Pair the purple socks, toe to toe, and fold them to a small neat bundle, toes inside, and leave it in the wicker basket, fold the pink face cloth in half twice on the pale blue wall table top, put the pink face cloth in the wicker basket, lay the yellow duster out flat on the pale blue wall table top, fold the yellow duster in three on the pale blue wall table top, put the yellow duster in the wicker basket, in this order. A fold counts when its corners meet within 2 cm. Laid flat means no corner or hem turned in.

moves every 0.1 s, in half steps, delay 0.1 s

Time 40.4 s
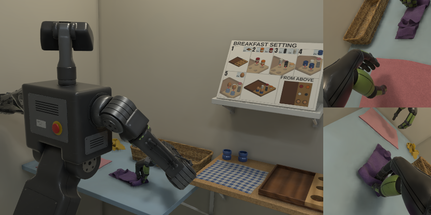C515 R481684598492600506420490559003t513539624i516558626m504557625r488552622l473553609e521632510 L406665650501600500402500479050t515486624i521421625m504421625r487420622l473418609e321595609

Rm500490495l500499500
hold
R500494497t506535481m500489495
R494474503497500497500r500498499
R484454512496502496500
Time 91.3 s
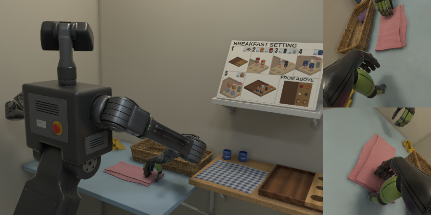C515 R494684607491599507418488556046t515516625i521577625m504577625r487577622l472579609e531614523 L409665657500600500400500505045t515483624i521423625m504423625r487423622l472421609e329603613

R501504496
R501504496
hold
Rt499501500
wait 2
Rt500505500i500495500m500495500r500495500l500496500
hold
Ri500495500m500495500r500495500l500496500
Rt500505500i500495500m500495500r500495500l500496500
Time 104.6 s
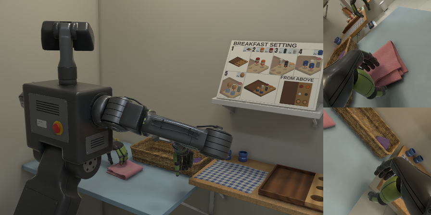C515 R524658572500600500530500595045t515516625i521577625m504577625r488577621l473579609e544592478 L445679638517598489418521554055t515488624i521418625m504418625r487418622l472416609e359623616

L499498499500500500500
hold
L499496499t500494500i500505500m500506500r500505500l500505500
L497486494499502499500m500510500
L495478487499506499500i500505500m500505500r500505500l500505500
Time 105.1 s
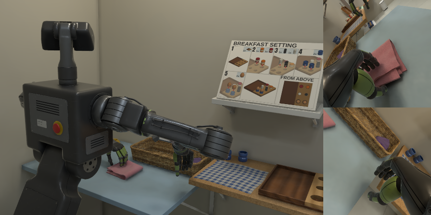C515 R524658572500600500530500595045t515516625i521577625m504577625r488577621l473579609e544592478 L445680638517598489418520554053t515487624i521419625m504419625r487419622l472417609e360623616

L492484479498514496500t500496500i500505500m500504500r500505500l500505500
L489496471497520494500t500497500i500505500
L489502471497518494500t500497500i500503500r500503500
L490502475496516496500t500495500i500502500m500501500r500506500l500505500
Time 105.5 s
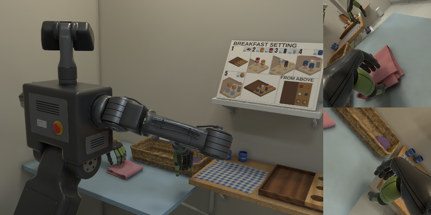C515 R524658572500600500530500595045t515516625i521577625m504577625r488577621l473579609e544592478 L443677634518597485424523561039t516481624i521426625m504427625r487426622l472424609e359623616

L494500483t499499500i500500501r500501500l501500500
Lt500495499i500503500m500502500
Lt500501500i500499500m500500501l500498500
Li500500499
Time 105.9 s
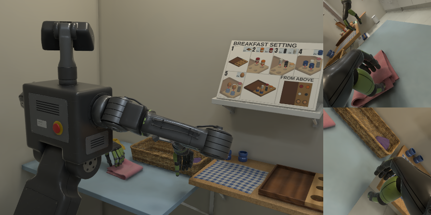C515 R524658572500600500530500595045t515516625i521577625m504577625r488577621l473579609e544592478 L442678631519597482429526566033t515477624i521429626m504428625r487428622l473425609e359624615

L500500500i500499500m500499500
L499508501
L497514500
L499514499501502499500
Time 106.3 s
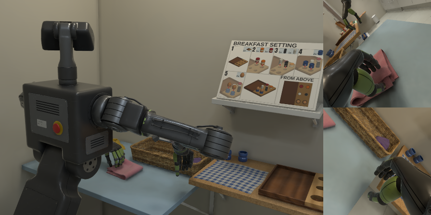C515 R524658572500600500530500595045t515516625i521577625m504577625r488577621l473579609e544592478 L442679631519597482429526565036t515478624i521428625m504428625r487427622l472425609e359624615

L500512500
L499506499
L499502499
L499502499
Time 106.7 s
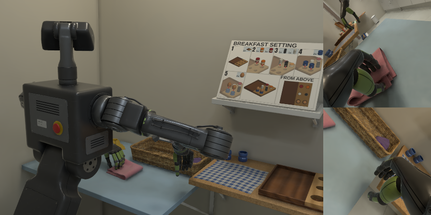C515 R524658572500600500530500595045t515516625i521577625m504577625r488577621l473579609e544592478 L442682631519597482430526566035t515478624i521428625m504427625r487427622l472425609e360625615

hold
Lt499501501
hold
L499502499
Lt500502500
hold
Lt500503500
hold
Lt500503500
L499500499500498500500t500497500i500505500m500505500r500505500l500505500
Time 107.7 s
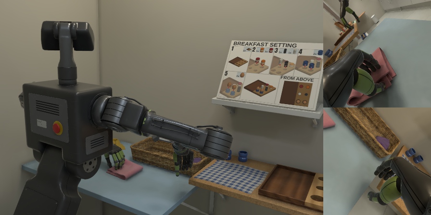C515 R524658572500600500530500595045t515516625i521577625m504577625r488577621l473579609e544592478 L442682631519597483430526566035t515478624i521428625m504427625r487427622l472425609e360625615

L497500500499492501500
L497498503499486501500t500496500i500505500m500505500r500505500l500505500
L497500503501484501500t500497500i500504500m500505500r500504500l500504500
L494502503501484501500t500497500
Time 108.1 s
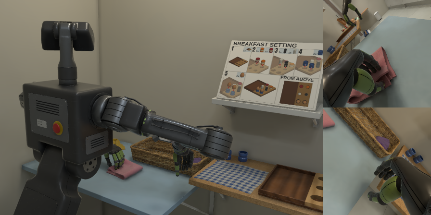C515 R524658572500600500530500595045t515516625i521577625m504577625r488577621l473579609e544592478 L442682632519597484425525561027t515474624i521433626m504432625r487433622l472431609e359625614

L494502503500486500500t500495499i500504499m500502499r500506500l501506500
L494502503500486500500t502483495i499510497m500505498r500506500l501506500
Lt503476492i499514496m500507498
Lt502483494i500510497m500505498l500502500
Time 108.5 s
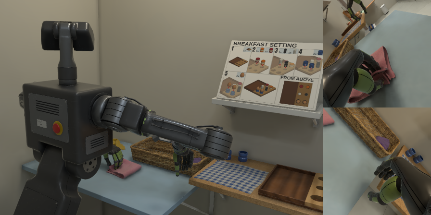C515 R524658572500600500530500595045t515516625i521577625m504577625r488577621l473579609e544592478 L442682632520597486419525553013t516465622i521439624m504436624r487439622l473437609e355625613

Lt501491497i500507498m500504499r500502500l500502500
Lt500496499i500506498r500503500l500502500
Lt500499500i500504499m500502500
Lt499501501i500503500l500502500
Lt499502501i500502500m500501500
L499498499t499502501i500501500
L499486499t499507501i500496500m500496501r500495500l499494501
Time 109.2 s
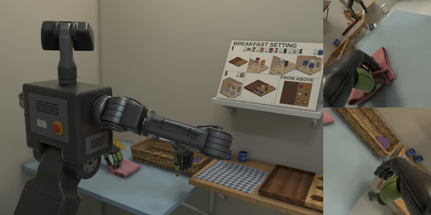C515 R524658572500600500530500595045t515516625i521577625m504577625r488577621l473579609e544592478 L442682632521597486419525553012t516465623i521440625m504438625r487442622l473441609e354625613

L499474501501498501500t499515502i500486501m500487501r500484500l499484501
L499468507t500520501i500480501m500485501r500480500l500482501
L498468514501498501500t500516500i500484500m500485500r501486500l500486500
L500478527503496503500r500490499l501488499
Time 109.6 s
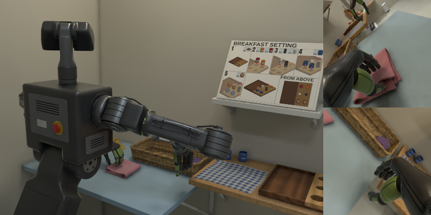C515 R524658572500600500530500595045t515516625i521577625m504577625r488577621l473579609e544592478 L441676634520597488418523552048t515484625i521421626m504422626r487423622l472423611e353623614

L500490538502494504500
L500506530502496504500
L498518514l500499499
L497514503
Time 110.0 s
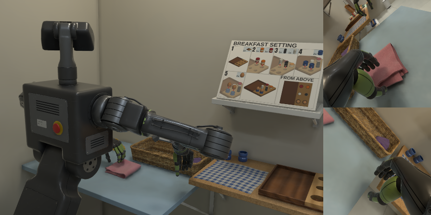C515 R524658572500600500530500595045t515516625i521577625m504577625r488577621l473579609e544592478 L442677640517598489416520550054t515488624i521419625m504418626r487418621l473415610e356622616

hold
L499498499
hold
L500498500t500495500i500505500m500505500r500505500l500506500
L503502500503496506500
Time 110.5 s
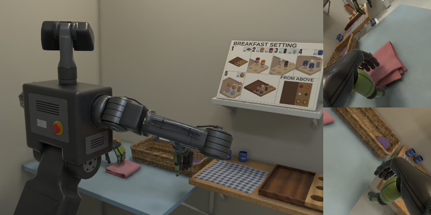C515 R524658572500600500530500595045t515516625i521577625m504577625r488577621l473579609e544592478 L442678641517598489416520550053t515487624i521420625m504419626r487419621l472417609e357623616

L504506501506494511500t500498500i500501500m500501500l500504500
L504508501508496510500t500492499i500503499m500502499
L504508498504498504500t500501500i500501500m500501500
L501504499t500495500i500504500m500503500
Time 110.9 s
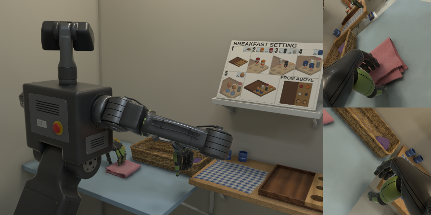C515 R524658572500600500530500595045t515516625i521577625m504577625r488577621l473579609e544592478 L443680641512599494413513548043t515481624i521424625m504423625r487423621l472421609e358622616

L499502499501500501500t500502500i500500501m500501500
Lt500501500
Li500499500
hold
Lt500496500i500506499m500505500r500505500l500506500
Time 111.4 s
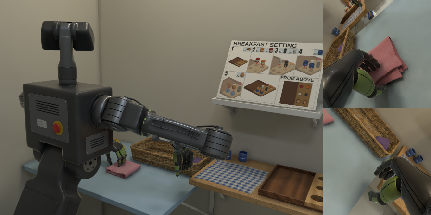C515 R524658572500600500530500595045t515516625i521577625m504577625r488577621l473579609e544592478 L443681641511599495413512548044t515482624i521424626m504424625r487423621l472421609e358623616

Li500505500
Li500505500m500505500r500505500l500506500
Lt500497500i500504500m500505500r500505500l500505500
Lt500497500i500505500m500505500r500505500l500505500
